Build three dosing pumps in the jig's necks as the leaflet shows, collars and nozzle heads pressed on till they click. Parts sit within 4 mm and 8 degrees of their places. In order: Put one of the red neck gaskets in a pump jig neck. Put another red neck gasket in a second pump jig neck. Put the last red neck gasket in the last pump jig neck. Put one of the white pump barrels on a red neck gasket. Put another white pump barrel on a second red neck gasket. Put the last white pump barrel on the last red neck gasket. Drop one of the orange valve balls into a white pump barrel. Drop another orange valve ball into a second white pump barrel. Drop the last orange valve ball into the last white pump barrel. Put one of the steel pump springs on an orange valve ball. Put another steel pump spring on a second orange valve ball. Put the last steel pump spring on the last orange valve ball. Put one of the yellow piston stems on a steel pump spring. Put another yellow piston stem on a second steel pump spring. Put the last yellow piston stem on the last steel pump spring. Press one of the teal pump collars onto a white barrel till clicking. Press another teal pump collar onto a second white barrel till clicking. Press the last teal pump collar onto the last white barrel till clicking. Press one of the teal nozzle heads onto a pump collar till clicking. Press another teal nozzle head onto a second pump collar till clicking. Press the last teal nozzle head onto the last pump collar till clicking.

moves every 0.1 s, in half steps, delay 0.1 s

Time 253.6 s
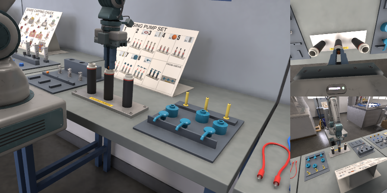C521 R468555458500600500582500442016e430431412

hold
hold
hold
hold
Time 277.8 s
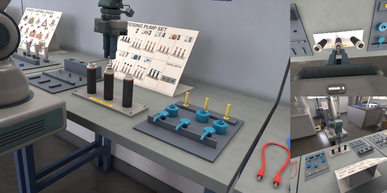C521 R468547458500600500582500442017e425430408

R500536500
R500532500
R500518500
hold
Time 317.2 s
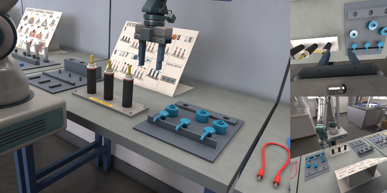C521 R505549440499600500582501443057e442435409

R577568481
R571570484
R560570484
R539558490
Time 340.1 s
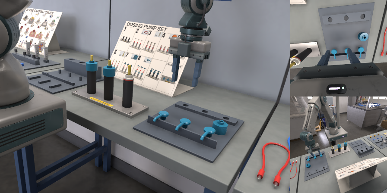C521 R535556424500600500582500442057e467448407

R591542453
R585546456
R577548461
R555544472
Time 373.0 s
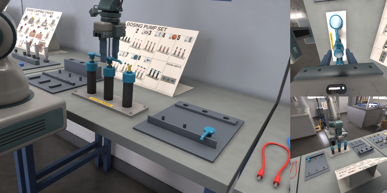C521 R468547458500600501557499582046e428430406

R509440494500506500500
R522452484500512502500
R543474468500524502500
R560496455500532500500
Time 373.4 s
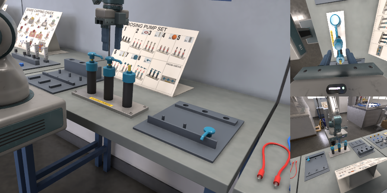C521 R470538456500600501562499579046e423428403

R570512449500538500500
R570518449500538500500
R570520449500538500500
R568520449498536500500
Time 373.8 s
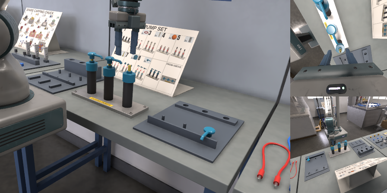C521 R486540445500600501582500557046e429430402

R570522449498536500500
R570524449500538500500
R568526449500538500500
R568526449500538498500
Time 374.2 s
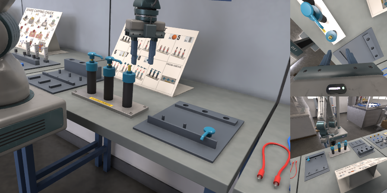C521 R500545434499600501594500533046e439432402

R567526451498538498500e551520492
R567526451498538500500
R567528451500536500500
R567528451500536500500
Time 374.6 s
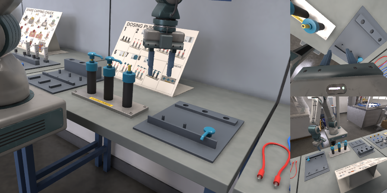C521 R512550425500600501599500510046e447436401

R565530450500536500500
R565530450498538500500
R567532451498538498500
R567532452500538498500
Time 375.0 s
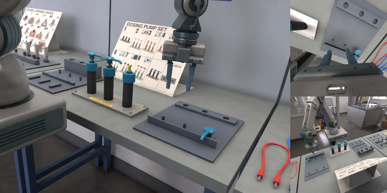C521 R526556415500600501599501484046e458441400

R565534452500538498500
R565536452500536500500
R562538456498536500500
R558540457498536500500
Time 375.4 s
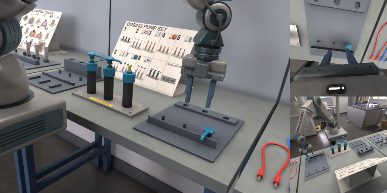C521 R539563405500600501591500459046e469449398

R541540468500528498500
R527536479500518498500
R512522492500510498500
hold
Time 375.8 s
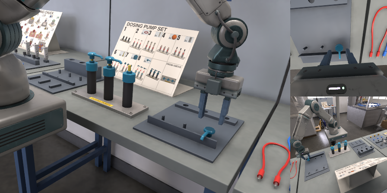C521 R547571399500600501582500443046e478457397

hold
hold
hold
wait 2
R498518500498500502500
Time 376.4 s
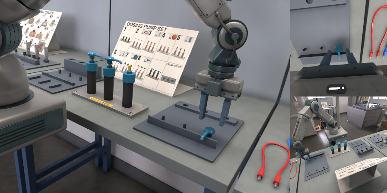C521 R547571399501600501582500442046e478458397

R498536498
R500544500
R500536498
R498522500
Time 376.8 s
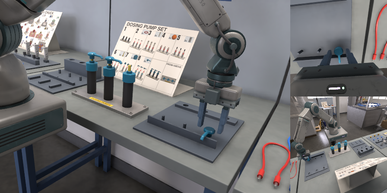C521 R547578399500600500582500442046e481461398

hold
hold
hold
hold
R500500500500500500474
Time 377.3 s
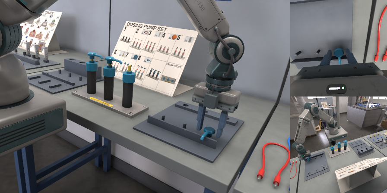C521 R547580399500600500582500442046e482462398

hold
hold
hold
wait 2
R500476500
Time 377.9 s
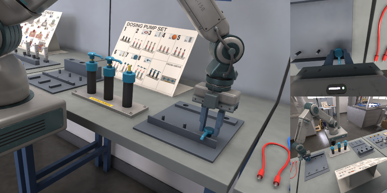C521 R547580399500600500582500442030e482462398

R496452501500496500500
R483440511500484500500
R469446522500470502500
R459454532500464502500
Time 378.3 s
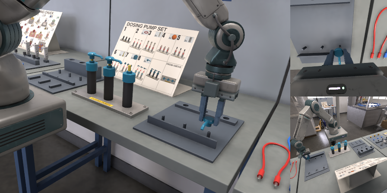C521 R545571400500600500586499448030e478458398

R452458535500462500500
R450462537500462500500
R449462539500462500500
R449466539500462502500
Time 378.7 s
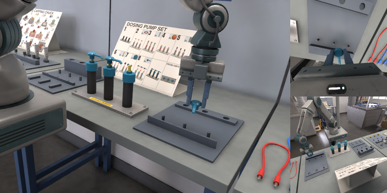C521 R535563408501600499596499473030e469449398

R449466539500462502500
R449468539502462502500
R449468541502462500500
R447470540500462500500
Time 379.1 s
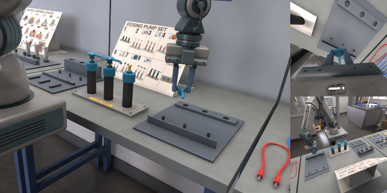C521 R525556416500600500600500500030e460442399

R447470540500462500500
R447472538500462500500
R447472538502462500500
R447472540500462502500
